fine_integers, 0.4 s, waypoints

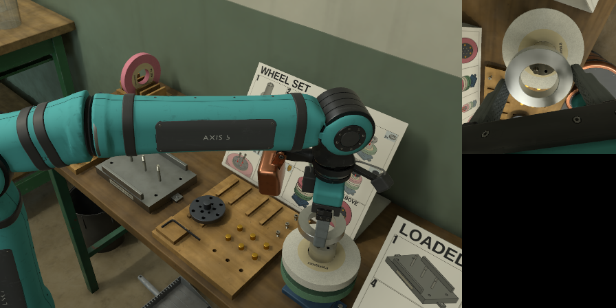R 383 -507 1023, 0 1 -100, -98 -20 0, 87. Base. Camera -211 -608 1644, 70 34 -62, 44 -90 0
38294,-50655,102333,-24321,19772,21,8726,0,0,0

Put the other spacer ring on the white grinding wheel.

37598,-51817,101330,-24325,19825,19,7733,13,17,-1
